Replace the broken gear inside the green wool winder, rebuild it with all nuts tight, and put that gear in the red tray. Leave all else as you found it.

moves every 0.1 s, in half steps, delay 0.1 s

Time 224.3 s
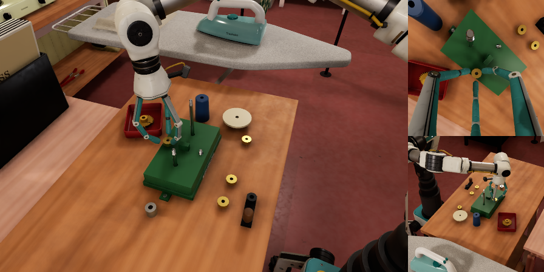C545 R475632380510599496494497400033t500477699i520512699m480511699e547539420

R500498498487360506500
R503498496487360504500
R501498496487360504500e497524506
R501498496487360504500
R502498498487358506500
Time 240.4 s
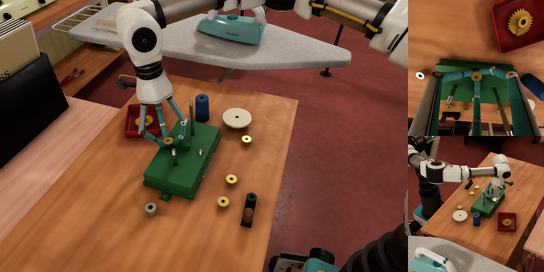C545 R476635380509600496571496571020t500486697i515505698m486512700e547552425

R502492498t500499500i501501500m498501500
R502486498t500499500i501501500m498501500
R503474496500498500500t500499500i501501500m498501500
R505460495500496500500t500494500i504504500m494502500
R514444490502486500500t500492501i504505500m494501500
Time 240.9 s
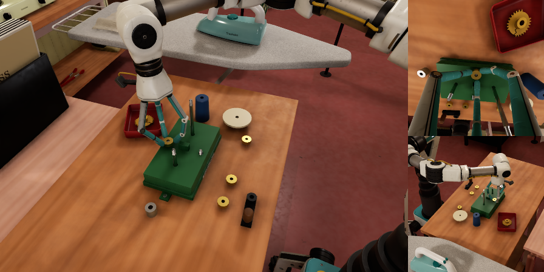C545 R476632380509600496570497571026t500483698i518507699m483513700e548551426

R527438484502476502500
R544440472503466505500t500497501m498499499
R564450461503460505500i501501501m500499500
R582464449505458505500i501501501m500499500
R595480445505456505500e531474523
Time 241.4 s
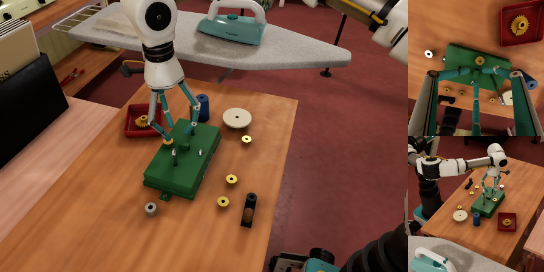C545 R484621376506600500554497584039t500475699i522512699m478513700e551545427

R603498442505456505500e529482522
R605514440504456503500e522490517
R604530440504456501500
R597542443506456501500
R584554451506456501500
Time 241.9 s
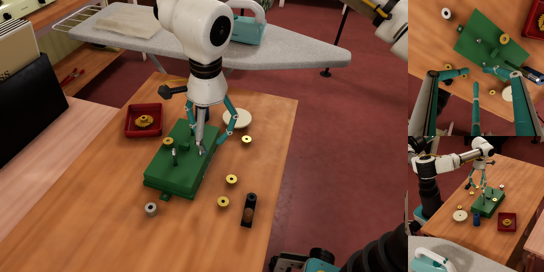C545 R505623364502600505524495597039t500475699i523513700m478513700e556541431

R570562460506458501500
R551564469506458501500
R533560478506462501500
R518546486504472501500
R509532493502484500500
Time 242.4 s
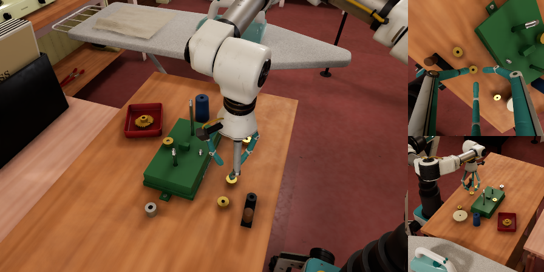C545 R517636358499599510495490599039t500475699i523513700m478513700e554545430

R503516496
hold
hold
hold
R500510498
R501520496
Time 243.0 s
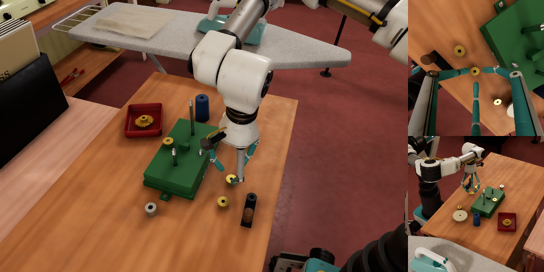C545 R517639357498599510490490599039t500475699i523513700m478513700e553547429

R501530496e494512497
R501532496
R501528496
R503520496
R501512496
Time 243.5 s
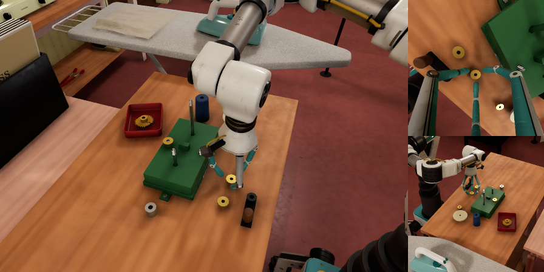C545 R517645357498599510490490599039t500475699i523513700m478513700e551549429

hold
hold
hold
Rt500502501i497499500m503498500
R502498498500498500500t500507501i492496500m508495500
Rt500511500i490494500m510494500
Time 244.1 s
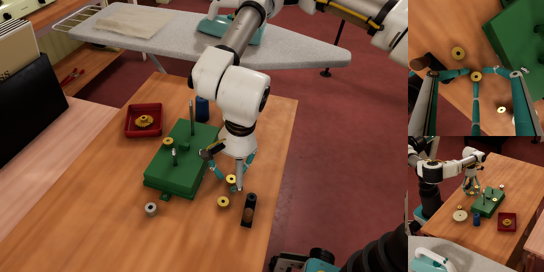C545 R517646357498599510490490599038t500475699i522513700m478513700e551550429

Rt500505498i493496498m506496498
R500498498t500509496i488493495m512493495
R500496498502498498500t500514495i481489492m519489492
R500484498t500515496
R500472498m519490493
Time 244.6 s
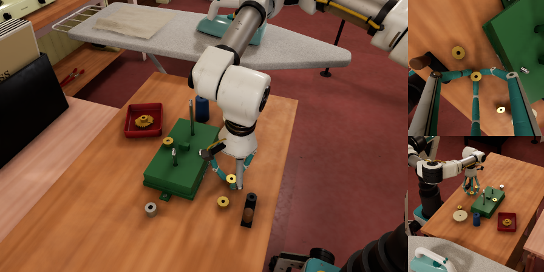C545 R517646357498599510489490599022t500483698i515508699m485508699e551550429

R496460501500490500500t500513496i482491493
R491454505498478500500m519489492
R486452510498466500500
R482454514498458500500
R479458517500454500500
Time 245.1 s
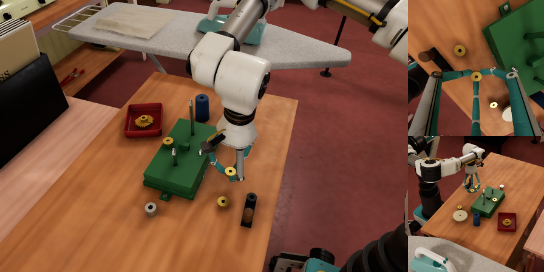C545 R516639358498599510478490597021t500483698i515508699m485509699e553547430

R477460519500454500500
R475462521500454500500
R473464520500454500500
R471468522500452500500e520496517
R470470524500452500500e518498515
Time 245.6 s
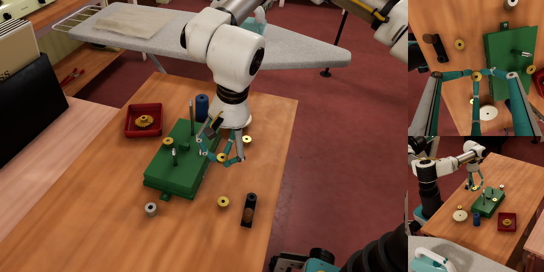C545 R510631363495600508448491585021t500483698i515508699m485509699e557545433

R468472526500454500500e518498515
R468476526500454502500e518500515
R466482525502454502500
R464490527502454502500t500512496i481492493m519488492
R468504526502458502500
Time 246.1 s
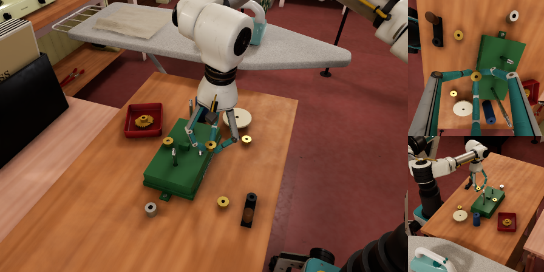C545 R503626368492600505422490562021t500483698i515508699m485509699e560544436

R473518520502462502500
R484526512502474502500
R491524505
R498516500
Ri482491493m519490492
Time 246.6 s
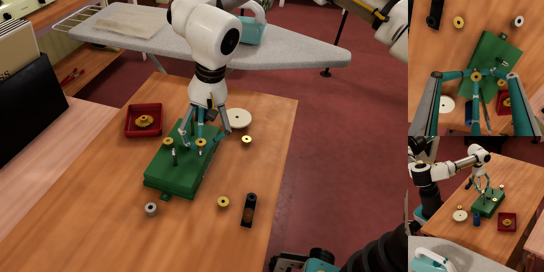C545 R498629372490599504410489541021t500483698i514509699m484508699e561548438

R503502496500500500500
R503498496
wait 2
R501498496
hold
R501502494m520489492
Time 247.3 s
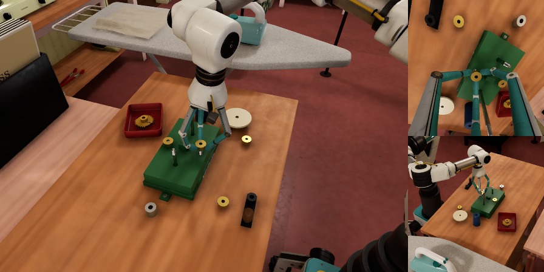C545 R498630372490599504409489541021t500484698i514509699m485509699e561549438

R501506496
R501510496
R501512496
R501512496
R501512496
